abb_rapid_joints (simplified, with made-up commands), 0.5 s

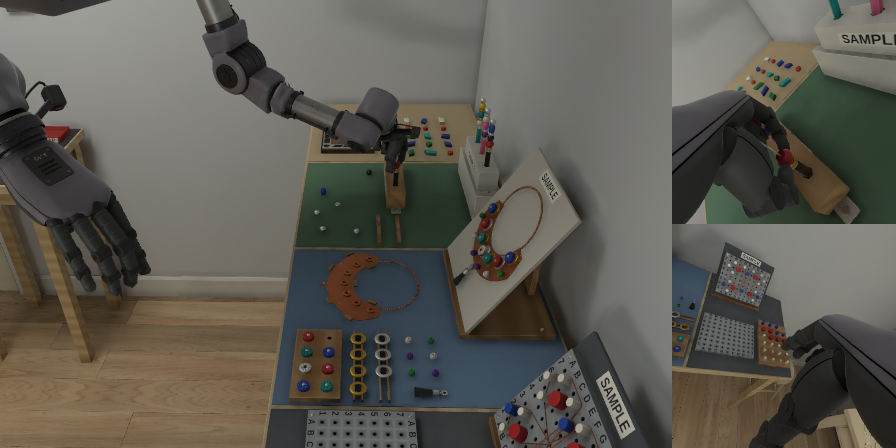R joints -17 71 133 38 -62 46, 430 -399 373, 0 0 -100, 100 0 0, 96, tips 15 -12 123, 26 105 124, 5 106 125, -16 106 122, -40 102 103. L joints 10 6 67 -33 -85 105, 426 433 91, 0 3 -100, 18 -98 -3, 7, tips 15 -29 108, 22 -59 110, 5 -43 67, -12 -41 59, -27 -39 53. Torso joints 783. Base. Camera 942 -742 777, -42 72 -55, 87 49 -1
T_ROB_R: MoveAbsJ [-17.4,70.7,132.7,38.5,-62.2,46.3], v10, fine, tool0;
T_ROB_R: g_MoveTo 96.0;
T_ROB_R: Set_thumb [15.0,-12.0,123.1];
T_ROB_R: Set_index [25.9,105.4,124.4];
T_ROB_R: Set_middle [5.0,106.3,125.3];
T_ROB_R: Set_ring [-16.1,106.2,121.7];
T_ROB_R: Set_little [-39.7,102.0,103.2];
T_ROB_L: MoveAbsJ [9.8,5.7,67.3,-32.9,-84.7,104.6], v10, fine, tool0;
T_ROB_L: g_MoveTo 6.9;
T_ROB_L: Set_thumb [14.9,-29.3,108.3];
T_ROB_L: Set_index [21.9,-59.0,110.2];
T_ROB_L: Set_middle [5.0,-43.4,67.0];
T_ROB_L: Set_ring [-11.6,-41.2,58.9];
T_ROB_L: Set_little [-27.4,-38.7,53.5];
Set_torso [783.2];
Set_base [0.0,0.0,0.0];

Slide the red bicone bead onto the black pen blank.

T_ROB_L: g_MoveTo 13.9;
T_ROB_L: Set_thumb [14.8,-23.6,108.3];
T_ROB_L: Set_index [22.0,-64.0,110.0];
T_ROB_L: Set_middle [5.0,-43.5,66.9];
T_ROB_L: Set_ring [-11.4,-41.2,58.8];
T_ROB_L: Set_little [-27.4,-37.8,54.3];
